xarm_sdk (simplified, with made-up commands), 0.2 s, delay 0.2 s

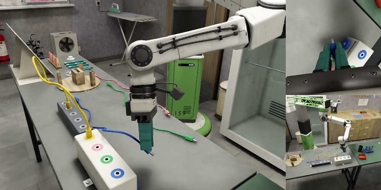R 768 -187 926, 30 8 -95, 95 -15 29, 15. Base. Camera 1255 -166 1300, -90 -6 -43, -6 100 0
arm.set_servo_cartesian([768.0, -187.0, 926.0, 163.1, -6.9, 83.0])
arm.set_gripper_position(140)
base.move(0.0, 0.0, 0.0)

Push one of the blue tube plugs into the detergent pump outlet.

arm.set_servo_cartesian([791.2, -199.8, 948.2, 163.1, 8.5, 92.7])
arm.set_gripper_position(4)
base.move(0.1, 0.0, 0.0)
